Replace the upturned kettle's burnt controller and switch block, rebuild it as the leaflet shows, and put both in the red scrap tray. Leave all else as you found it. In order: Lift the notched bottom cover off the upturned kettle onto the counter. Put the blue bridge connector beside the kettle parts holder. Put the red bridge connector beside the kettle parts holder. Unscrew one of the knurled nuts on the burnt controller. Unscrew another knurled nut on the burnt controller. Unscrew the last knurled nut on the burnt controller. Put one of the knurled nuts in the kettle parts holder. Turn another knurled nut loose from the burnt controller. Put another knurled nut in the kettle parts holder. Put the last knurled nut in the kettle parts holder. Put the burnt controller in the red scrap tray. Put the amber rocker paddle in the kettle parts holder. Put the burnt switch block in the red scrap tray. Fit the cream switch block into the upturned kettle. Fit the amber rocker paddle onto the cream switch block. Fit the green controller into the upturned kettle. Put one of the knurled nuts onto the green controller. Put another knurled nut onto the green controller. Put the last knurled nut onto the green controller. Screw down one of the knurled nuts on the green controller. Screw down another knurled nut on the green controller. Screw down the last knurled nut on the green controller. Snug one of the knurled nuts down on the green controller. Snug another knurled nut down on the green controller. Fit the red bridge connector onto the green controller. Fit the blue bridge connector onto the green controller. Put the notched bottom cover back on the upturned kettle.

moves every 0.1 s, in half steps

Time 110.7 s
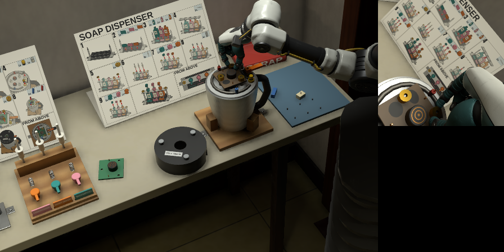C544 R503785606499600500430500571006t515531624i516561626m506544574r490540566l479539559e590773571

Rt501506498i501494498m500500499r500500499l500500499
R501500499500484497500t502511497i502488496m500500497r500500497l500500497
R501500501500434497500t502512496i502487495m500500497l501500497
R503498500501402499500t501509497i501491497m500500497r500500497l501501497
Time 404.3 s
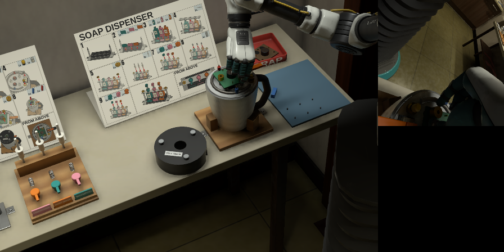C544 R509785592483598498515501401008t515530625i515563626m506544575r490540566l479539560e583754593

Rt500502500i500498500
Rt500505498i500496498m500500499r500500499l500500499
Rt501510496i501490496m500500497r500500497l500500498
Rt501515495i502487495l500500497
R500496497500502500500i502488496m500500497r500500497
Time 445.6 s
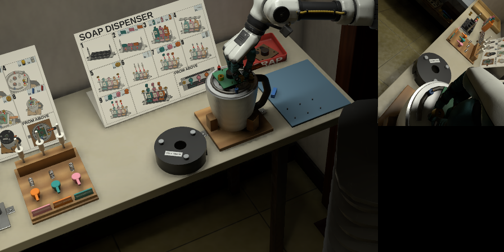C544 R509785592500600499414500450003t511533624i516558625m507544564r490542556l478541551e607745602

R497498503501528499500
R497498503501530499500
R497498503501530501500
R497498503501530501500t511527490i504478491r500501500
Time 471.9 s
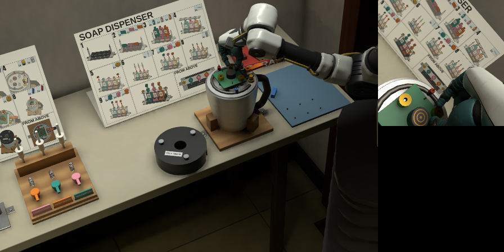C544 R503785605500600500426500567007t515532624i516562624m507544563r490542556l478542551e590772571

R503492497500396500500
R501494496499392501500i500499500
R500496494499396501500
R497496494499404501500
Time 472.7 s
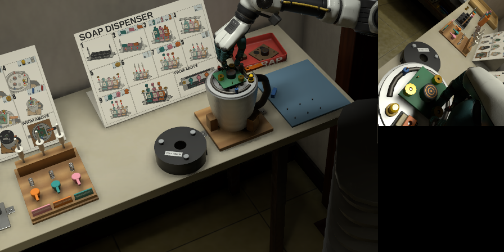C544 R503785605500600501419501441005t515532624i516561625m506543572r490540564l479539558e598748600

R499500496499444501500t501513496i501488496m500500497r500500497l500500497
R499498496499484501500i502489496r500500497l501500498
R500498497500532500500t500513496i502490497m500500497r500500497l501501498
R501498499499568499500m500500497l501501498
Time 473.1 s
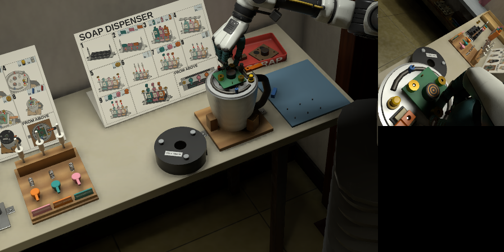C544 R503785605500600500420500440004t515533624i516560624m507543568r490541560l479540555e595748599

R503498497500586500500m500500497r500500497
R500498497500590500500m500500497r500501497l500500498
R499498496500592500500
R497498497500594500500m500501498l500500498
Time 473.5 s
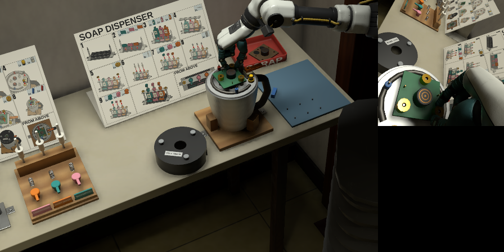C544 R503785605500600499400500499003t514534623i516561625m507544565r491542557l479541553e605750598

R497498497501598501500
R499498499503604500500i501489496m500501498r499501499l500501499
R499498499501608499500
R499498499501610499500t502511497
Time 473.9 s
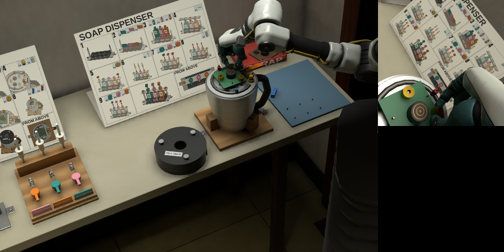C544 R503785605499600499424500565004t515534624i516561624m507545563r490542556l478541551e596768579

R500496497501582499500t501505499i501495499
Rt499500500i501501500m500500501r501499500l500499500
R503494500503480497500t500498500i500502500
R503494500501430499500i500502500
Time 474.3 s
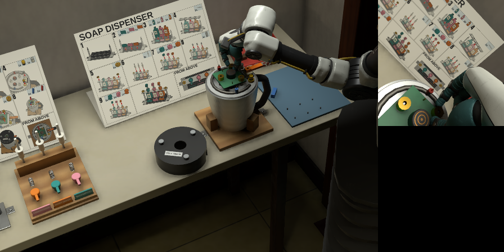C544 R503785605500600500434500575007t514532624i516563625m507545563r491541557l478541551e588774568

R503492500500400500500
R501494496500392500500i500499500
R500494494500392500500i500499500
R499496493499398501500
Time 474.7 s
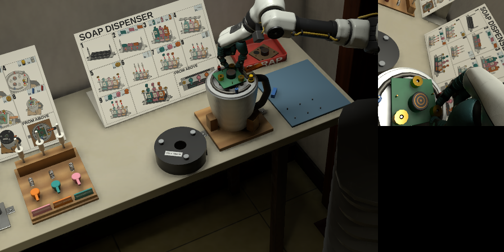C544 R503785606501600501401500511008t514532624i516564625m507545564r491541556l478541551e604757592

R497494494497406500500
R499496496497408500500i499502500m500499511r499499510l501498508
R499498499499408501500t501503499i500497499m500499510r499499509
R499500499499408501500t501508498i500492498m500500506r499500505l501500504
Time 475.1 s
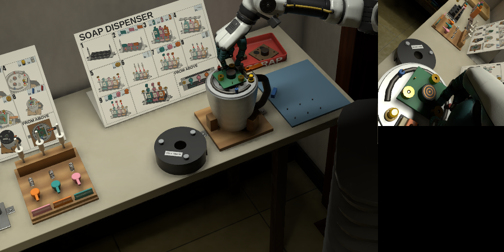C544 R503785605500600501414501449006t515532623i516563625m507543573r490540565l479539558e601747600

R497500497497422503500t502513496i502487496m500500497r500500497l500501498
R499498496m500500497r500500497l501500497
R500498497500502500500m500500497r500500497l500500498
R501498496501548499500t499512497m500500497r500500497l501501498
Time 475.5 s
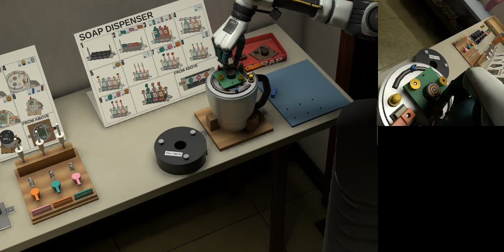C544 R503785605500600500425500434004t516533623i516560624m507544569r490540561l479539555e593749599

R501498496500578500500l500501498
R501498496499588501500i501491497m500500497r500501497l500501498
R500498497500590500500
R497498497500592500500t503511496m500500497r500501498l500501498
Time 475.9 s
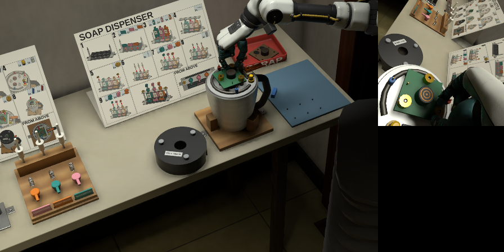C544 R503785605500600500401500489003t514534623i516561624m507544566r490541558l479541553e605748599

R496498499501596501500
R499498499501602501500
R499498499500606500500m500501498r500501499l500501499
R499498499501608499500
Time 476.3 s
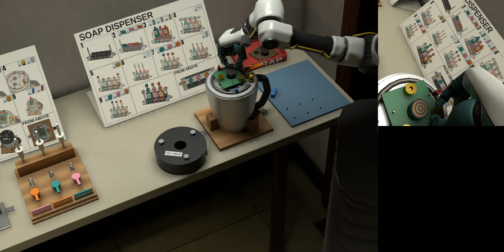C544 R503785605499600499417500556004t515534623i516561624m507544563r490542557l478542551e599766583

R499498499501602499500t501508498i501492498m500501499
R500496497501564499500t500503499i500498499m500500501l500499500
R500496497t500499500i500501500m500499501r500499501
R501496499501500496500m500499501
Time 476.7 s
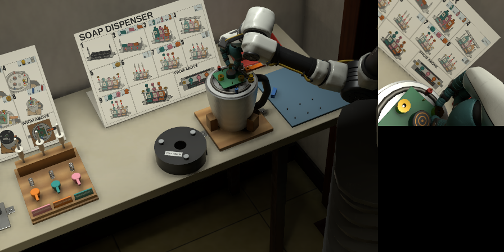C544 R503785605499600500444500583006t515532623i516562624m507544563r490542557l478541551e586774566

R501496499
hold
Rt500501500
Rt500502500
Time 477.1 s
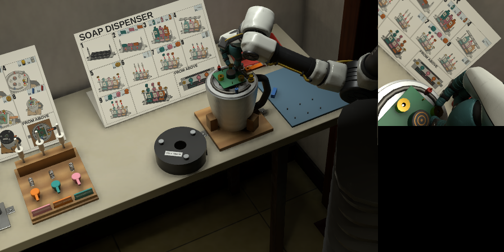C544 R503785605501600500443500582007t515532624i516563624m507544564r490541557l478541551e585774566

R500496497500476500500
R501494499500436500500t500502499
R503492500500404503500
R503494500499392501500
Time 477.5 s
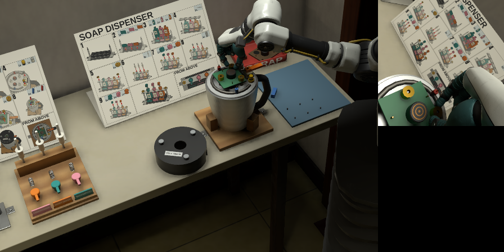C544 R503785605500600501412500547006t516532623i516563624m507544564r490541557l478541551e596768579

R501496496499392501500i500499500
R500496494499400501500t499502500
R497494494497406500500
R499496496497408500500t499499501i499500500m499500511r500499509l501498508
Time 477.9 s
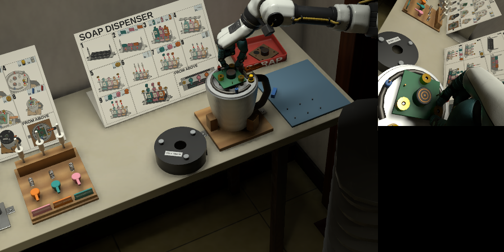C544 R503785605501600501402501480005t515533623i516563625m507544564r490541557l478541551e605750599

R497498497499408501500t500503499i500496499m499500509r500499507l501498507
R499500499499408501500t501509497i501491497m500500504r500500503l501500503
R497500497499420501500t501511497i501489497m500500497r500500497l501501498
R499498496499456501500t500511497i501490497
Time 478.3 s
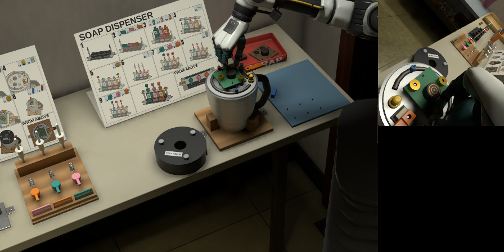C544 R503785605500600500429500430004t517533623i516561624m506543569r490540562l479540556e594749599

R500498497499498501500m500500497r500500497l500500498
R500498497499544499500m500500497r500500497l500500498
R499498499500574500500m500500497l500500498
R499498499500588500500m500500497r500501497l500501498
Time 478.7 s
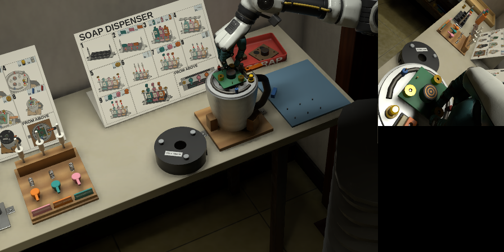C544 R503785605500600500413500450003t516533623i516560624m506543566r491540559l479540553e599747600

R499498499500590500500t500512496i502491497l500501498
R499500499500592500500
R499500499501594501500i502490497m500501498r499501499l500501499
R499500499501600501500
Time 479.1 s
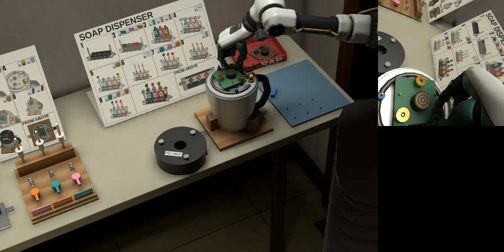C544 R503785605499600500402500520003t515534623i517561624m507544563r490541557l478541551e605754594

R499498499501606499500
R499498499501608499500m500501499r500502499
R499500499501606499500t500509498i500491498m500501500r500501499
R501498499501570499500t500504499i500497499m500500501
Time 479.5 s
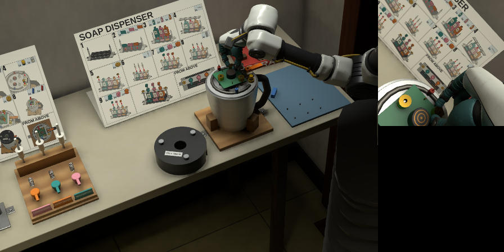C544 R503785605498600500440499580004t515534623i516561625m507545562r490543556l478542551e590773570

R501496499500520497500t500499500i500501500m500499500r500499500
R503496500500462497500i501501500m500499500
R503494500501418499500
R504494499501396499500
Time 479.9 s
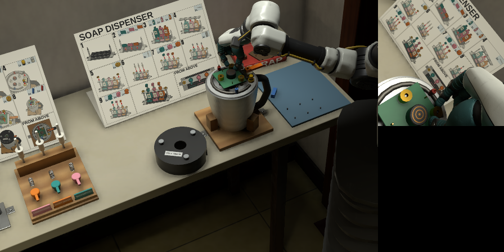C544 R503785606500600501418500558007t516531624i517562625m507544563r490542556l478542551e593770575

R501494496500392500500i500499500
R499494493497394500500
R499496493497400500500i500498499
R499496493499404501500i500497499
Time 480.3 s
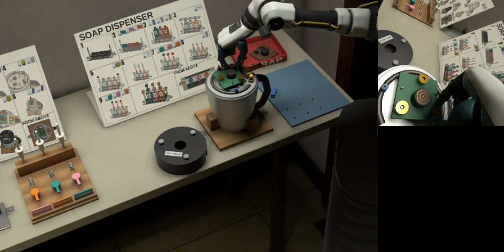C544 R503785605501600501401501490006t515532624i517563625m507544563r490542556l478542551e605751597

R499496496497408503500i499498499m500499511r500498510l501497508
R499498499499410501500t500506499i499494499m500499509r500499508l501498507
R499500499497408500500t501511497i501489497m500500504r500500503l500499503
R499500496497432500500t501511497i502488497m500500497r500500497l500500498
